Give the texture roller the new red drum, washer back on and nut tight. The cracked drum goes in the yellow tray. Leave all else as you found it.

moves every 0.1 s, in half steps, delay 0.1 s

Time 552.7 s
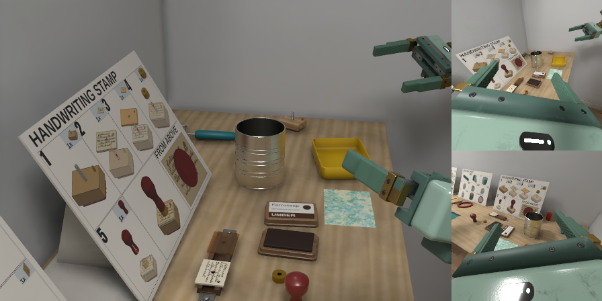C525 R574579502403507476475469592110e672588460 L542569380465507594588538530110e613599291

hold
R500506500 L500506500e489494476
R500520500e512504509 L500520500e472492444
R499536498e519510512 L497536499e463498431
R499548498e514520508 L499548498e464504438
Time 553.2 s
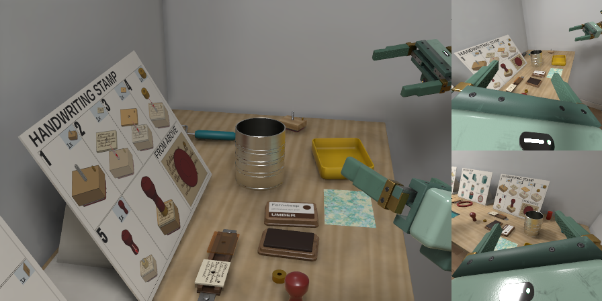C525 R574583502403507476474469592110e673588461 L542572380465507594588538530110e610598286

R500552500e506528503 L499552498500500500500e471508450
R501548502500500500500e504528502 L500548500e476514463
R500540500e504528502 L500542500e464506458
R502528499e504528502 L499532498e464512465
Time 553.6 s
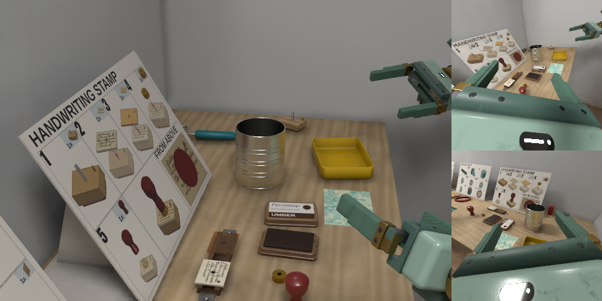C525 R574593502403508476475469592110e675593462 L541583380465507594588537530110e603600275

Re504516502 Le480512486
L500502500
hold
hold
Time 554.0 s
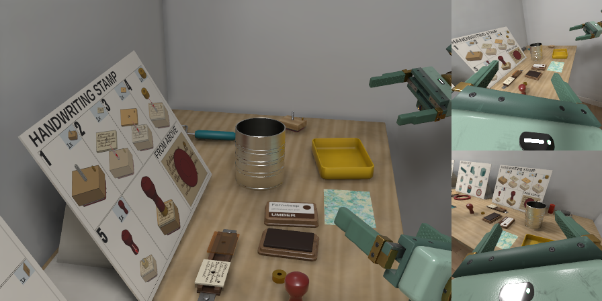C525 R574596502403508476474469592110e676597462 L541586380466507594588538530110e599602270

hold
R488488500492498502460 L498498501498504508460
R477474500481494504460 L499496505495508519460
R465462499474492503462 L497496506492510526460
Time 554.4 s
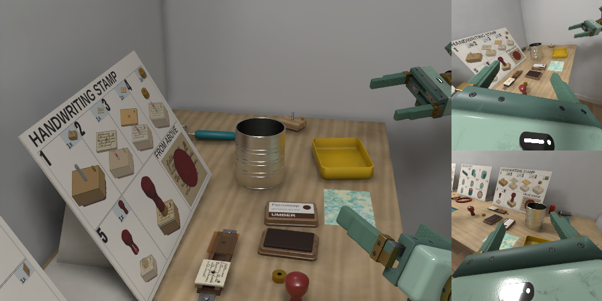C525 R572594502404505474474473593077e675597463 L541586380467506594587542527089e598601270

R460456498471492505500 L497496506490512531471
R454448497468492509500 L497494506491514533500
R451446496467494510500 L497494506491514533500
R445444493468496512500 L497496506490514531500
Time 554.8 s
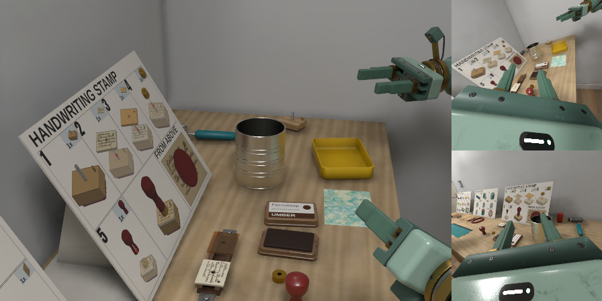C525 R563584501405494468469492595055e669599470 L540585382474506596577562517045e589596267

R439442491469498514500 L497496506489514532500
R433440488471502517500 L497494506490514534500
R427440482474508519500 L497494506491514533500
R424442477480512521500 L499496505490514531500
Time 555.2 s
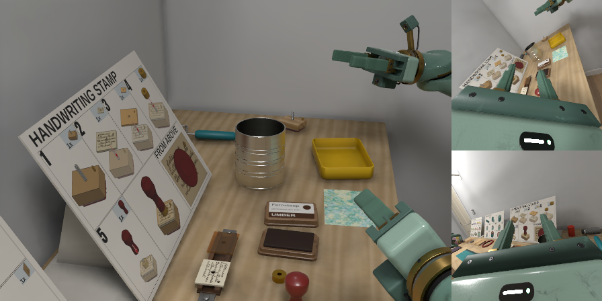C525 R549572499407477471468511594055e658605475 L539584383483508598560580505045e582592266

R421448472484516521500 L499496505489514532500
R420456465489522518500 L497496506489516532500
R424464461496526516500 L497496506490514531500
R436474461501524513500 L498498504493512527500
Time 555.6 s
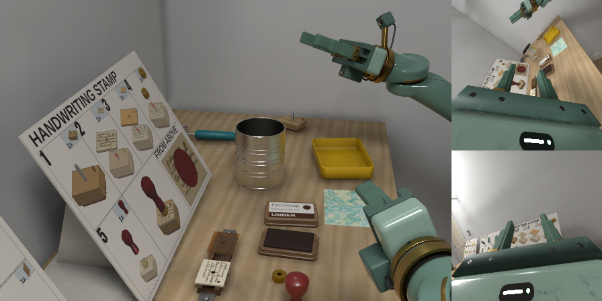C525 R531561493409462486478517596055e644611475 L539583385491512599539592492045e577591267

R447484464504520507500 L499498503492510523500
R455484462506518506500e489456580 L499498503493510520500
R448486454509522504500e476428618 L499498505492510523500
R437498444512528497500 L497498506491512528500
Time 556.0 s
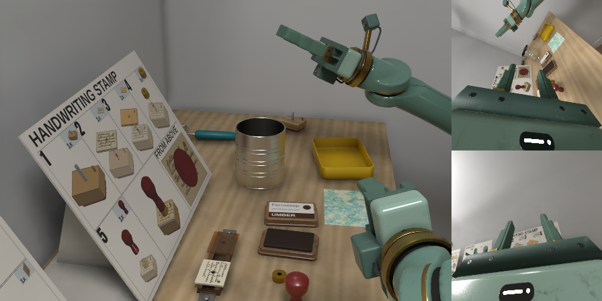C525 R519557485411455498492512599055e636609482 L538583385496516599521597485045e574591269

R432512438515530489500 L496500505489514532500
R433514432517528486500 L495498503489514532500
R438518429518524480500 L498496504489514532500
R443520429517520474500 L498498504488514530500
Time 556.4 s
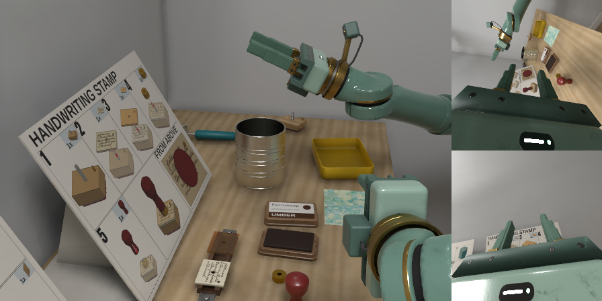C525 R505559471409461513513501599055e619601496 L538583386501523597496597477045e570590271

R447522429513516471500 L498500504488516530500
R451524427512512470500 L495500503490516531500
R456526428510508466500 L495498503489516532500
R462526434507504464500 L498498504488514530500
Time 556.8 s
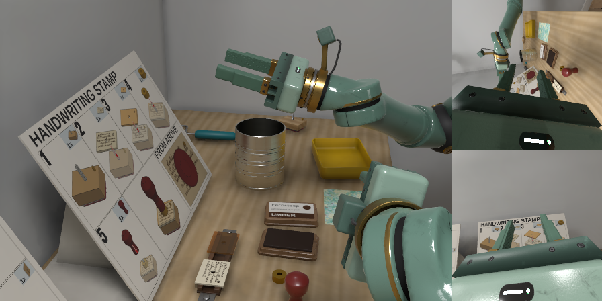C525 R493564456404479520523488596055e600604487 L537583387506532595471591471045e565588274

R465526439502502464500 L498498504488514530500
R469526442501500465500 L495500503488516530500
R472526444501498465500 L495500503486516531500
R476526447499498466500 L495500503486516531500
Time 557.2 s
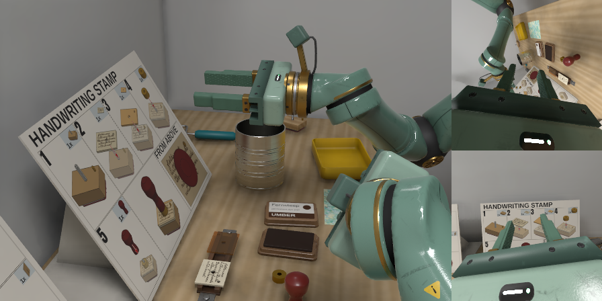C525 R486570443402504522520480596055e585605475 L535583388508542590447579468045e559586276

R478524450496498465500 L495498503485514530500
R479524452493496465500 L495498503487514529500
R482522453493496465500 L495500503487516529500
R483522454494496466500 L492500502485516530500
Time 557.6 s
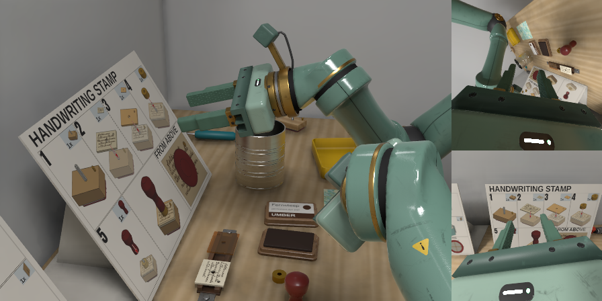C525 R481575432406530519513478597055e575604462 L534583389507553585428561468045e554582279

R485522458493494467500 L492500502485516530500
R488522459490494467500e472484431 L494498501485516530500
R489520458488494468500 L494498501482516529500
R489518458488494468500 L493500500482516529500
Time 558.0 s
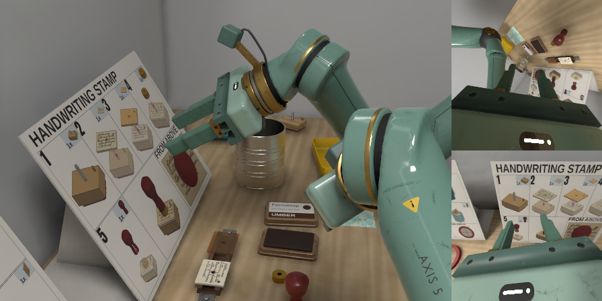C525 R477580424415550514505481598055e568601447 L532583389504562578414542471045e549578283

R491518461489494469500 L492500502484516528500e480486521
R493518465487494470500 L492498502483514526500
R496514470489494474500 L492498502484512523500
R497510474492494479500 L494498501486512520500
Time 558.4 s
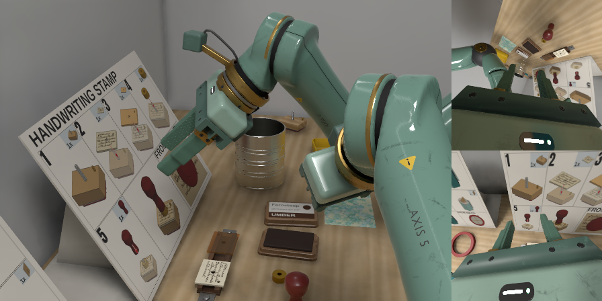C525 R475584416428570505497490599055e563595435 L531583389498572570405520478045e544574287

R498508480494496485500e485480495 L496498500490508515500
R498504485494498490500e487484505 L497498499494506510500
L500498500496504505500
R501498497499500498500
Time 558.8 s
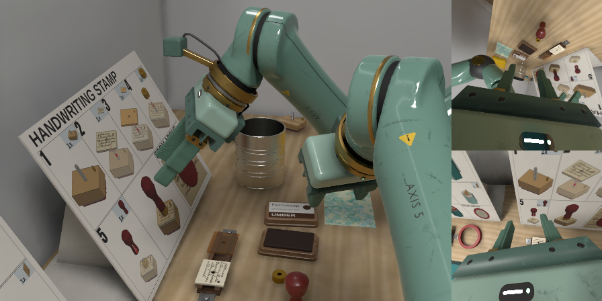C525 R474586411438578498493496600055e559590432 L529583390494577564402506484045e541571289

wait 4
R501500502
hold
hold
hold
B501496497
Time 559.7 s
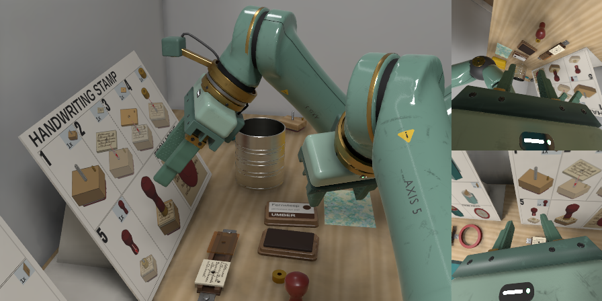C525 R474586411438579498493496600055e559590432 L529583390494577564402506484045e541571290

B504488490
L500500504 B507477482
B510467474
B512459467
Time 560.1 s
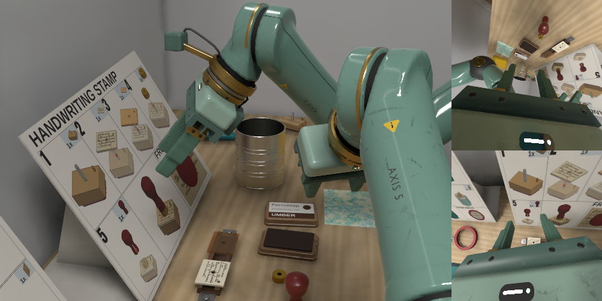C525 R475586417438579500495496600055e560590440 L529583394495577564401506486045e537571298

B514451461
B516445456
R502498503 B517439452
B518436450
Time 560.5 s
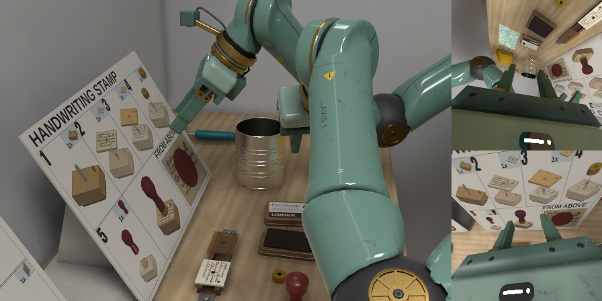C525 R477586459439579507507496600055e564590469 L528583430503577564400506498045e526571330

B518435449
B517436449
B517437451
B516442455
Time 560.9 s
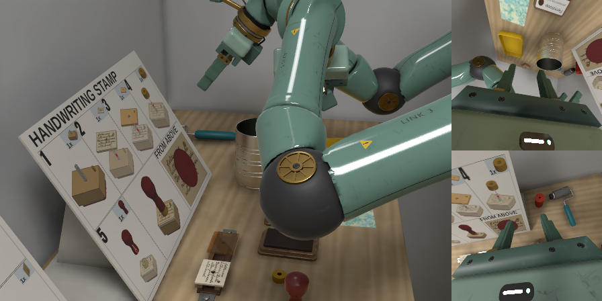C525 R488586511441579516522496598055e575590506 L534583474513577563401506513045e516571375

B515449459
B513456465
B511464472
B508474479
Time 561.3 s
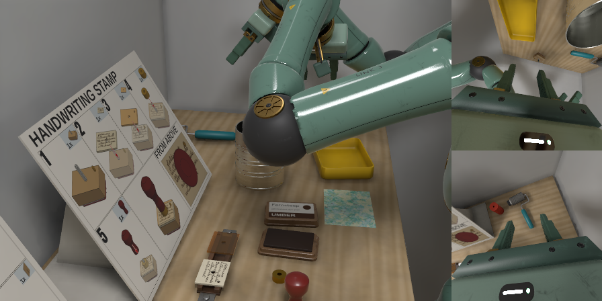C525 R502586551443579523534497594055e588590536 L543583509521577560403506525045e513571413

B505484487
hold
hold
hold
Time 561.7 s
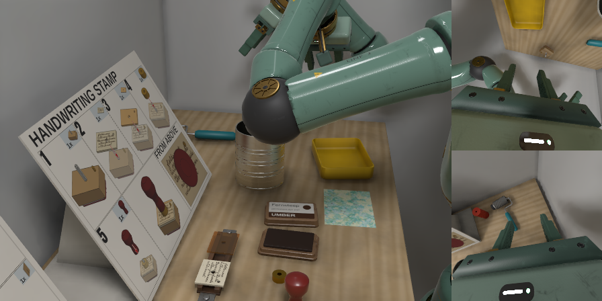C525 R508586564444579526538497593055e593590545 L548583521523577559405506529045e513571426

hold
hold
hold
hold
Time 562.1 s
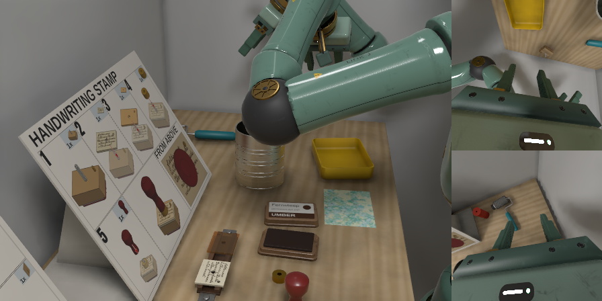C525 R508586564444579526538496593055e593590545 L547583520523577559405506529045e513571425

R491504492491498506500 L501498498497504508500
R481510485483496515500 L501498498496508517500
R471520478478492519500 L502496497495512523500
R461528472477486521500 L503496495492516526500
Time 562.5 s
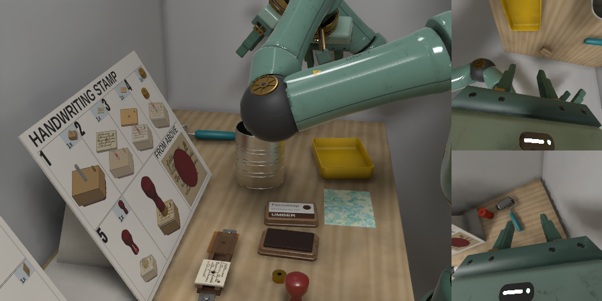C525 R506587562440577520537504593055e594591546 L547583520520579558405501532045e513569427

R448542463482478519500 L501494496494516527500
R442554457491472513500 L501494496493516529500
R447558460505472503500 L499494494493514529500
R459552468518474495500 L501494496493514529500
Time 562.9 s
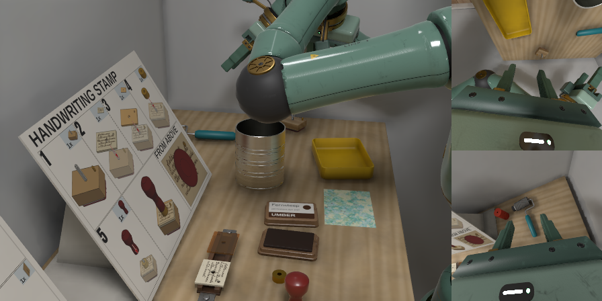C525 R497595556430571503524519595055e596593548 L547582519512584553410486541045e511563431

R472542477523480491500 L501494496493514529500
R481530485521486490500 L499494497494514527500
R488520489516490491500e486478503 L499496497495512523500
R494512494511494495500e490484508 L499496497495508518500
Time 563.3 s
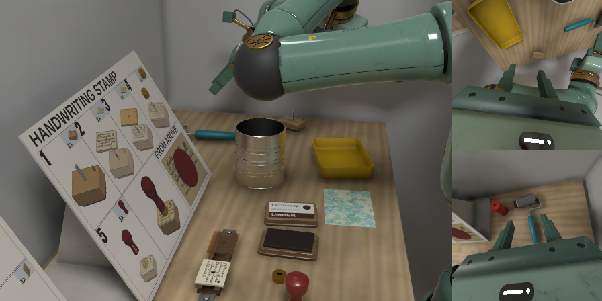C525 R488606549434575501507505600055e593588548 L547581518497588548421468553045e510557436

R498504499507498497500e496492507 L499496497497506512500
R500502500 L501498498499504509500
L501498498499502504500
hold
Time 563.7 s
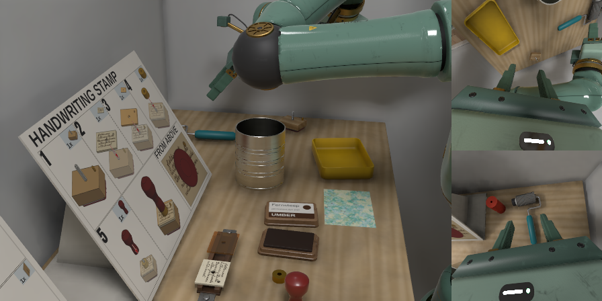C525 R487608549436577503505500600055e591586549 L547581518490588546428462558045e510554438

hold
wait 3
L502498501
hold
L503498499
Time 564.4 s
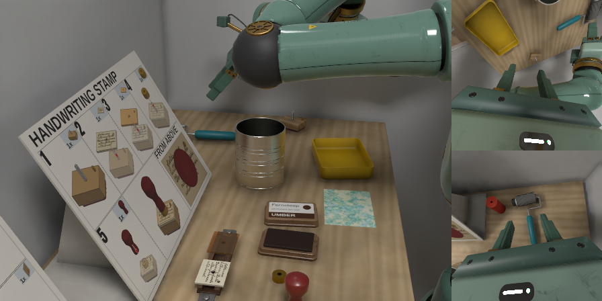C525 R487608549436577503505500600055e591586549 L547581518490588546428461558045e510554438

L503500499
hold
R500502500
R496524499
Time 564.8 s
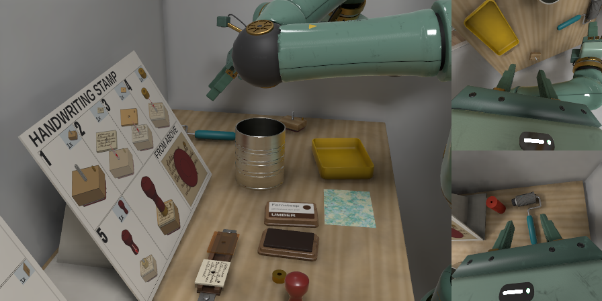C525 R487608549436577503505500600055e591586549 L547581518490588546428461558045e510554439

R493548500
R488568499
R487572501
R489568498
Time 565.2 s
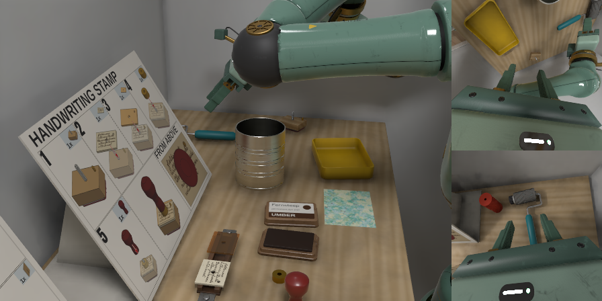C525 R485617549436577503505500600055e591587548 L547581518490588546428461558045e510554439

R491558499e494492498
R491548499e493488500
R494536501e492490494
R497528498e492494490
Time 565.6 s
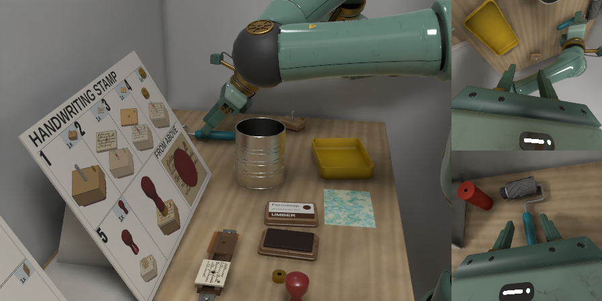C525 R483629549436577504505499600055e590585547 L547580518490588546428461558045e510554439

R498520499e494494491
R500512500e496498495
R500502500e498500499
hold
